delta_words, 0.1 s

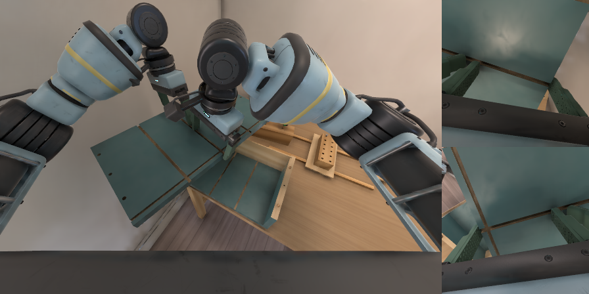R -26 282 262, -15 98 13, -70 -19 69, 110. L -129 280 365, 13 98 -14, -71 19 68, 110. Base. Head 0 50. Camera 563, 0 77 64, 100 0 0

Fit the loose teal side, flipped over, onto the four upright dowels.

R right 2 up 6 away 15 tipaway 2 ccw 8 tipleft 3 close 1 L right 17 up 3 near 15 tipnear 2 ccw 7 tipright 3 B500500500
